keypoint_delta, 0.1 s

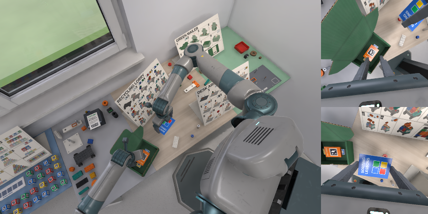R -59 1023 351, 1 100 0, 61 -1 79, 119. L -206 1015 151, 11 98 18, 96 -15 24, 40. Base. Camera 1197, -7 91 41, 100 8 0

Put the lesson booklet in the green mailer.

R494542475516500499478501501 L500500500 B500500500
